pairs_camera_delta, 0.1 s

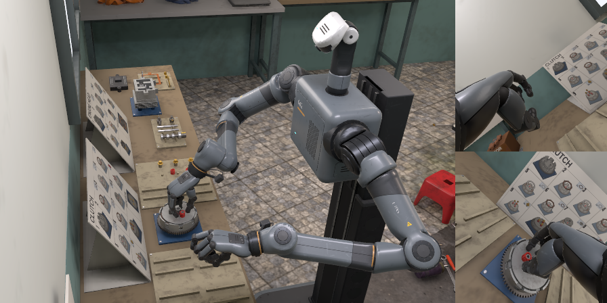R -150 192 1641, -3 84 54, -92 18 -34, 13, tips 17 26 124, 25 66 125, 6 44 74, -13 41 65. L -71 276 1308, -68 63 37, 73 54 42, 13, tips 17 -26 108, 26 -67 110, 6 -44 75, -13 -40 67. Base. Camera 1154, 4 -83 -55

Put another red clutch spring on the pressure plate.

R: position x=+0 y=-9 z=-5 thumb thumb_x=+0 thumb_y=+0 thumb_z=+0 index index_x=-1 index_y=+0 index_z=+0 middle middle_x=+0 middle_y=+0 middle_z=+1 ring ring_x=+0 ring_y=+0 ring_z=+1 | L: position x=+0 y=+0 z=+0 thumb thumb_x=+0 thumb_y=+0 thumb_z=+0 index index_x=+0 index_y=+0 index_z=+0 middle middle_x=+0 middle_y=+0 middle_z=+0 ring ring_x=+0 ring_y=+0 ring_z=-1
